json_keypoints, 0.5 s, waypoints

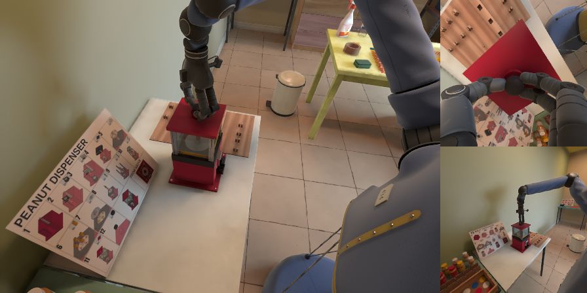R 719 -59 293, 0 0 -100, -89 45 0, 22, tips 0 -24 158, 15 20 160, -15 20 160. Base. Camera 402 451 788, 28 -61 -74, -89 -46 5
{"arm": {"points": [719.2, -59.5, 412.5, 737.7, -68.5, 292.5, 700.4, -49.8, 292.6], "thumb": [0.0, -24.1, 158.3], "index": [15.2, 20.2, 159.9], "middle": [-15.2, 20.0, 159.8]}, "base": [0.0, 0.0, 0.000]}

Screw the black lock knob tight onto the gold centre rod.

{"arm": {"points": [718.0, -61.1, 411.3, 719.4, -74.3, 291.3, 715.6, -47.6, 291.4], "thumb": [0.0, -18.7, 156.0], "index": [15.2, 16.1, 157.7], "middle": [-15.2, 16.2, 158.3]}, "base": [0.0, -0.1, 0.000]}
